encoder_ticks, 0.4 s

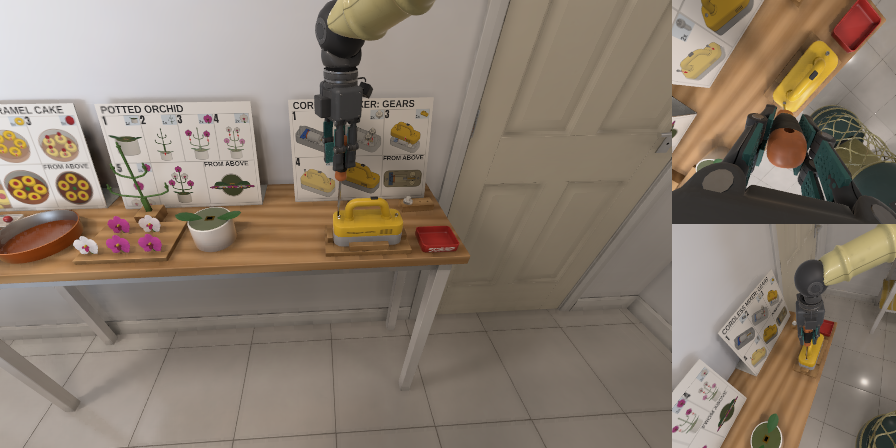R joints 148 0 38 88 -20 -67 96, 719 96 245, 1 1 -100, -81 -58 -1, 31. Torso joints 503. Camera 135 12 515, 78 12 -61, 15 -99 0
3736,2045,2477,3047,1819,1287,3140,31,503

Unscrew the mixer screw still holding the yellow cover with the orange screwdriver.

3654,2129,2611,3050,1658,1235,2634,22,502
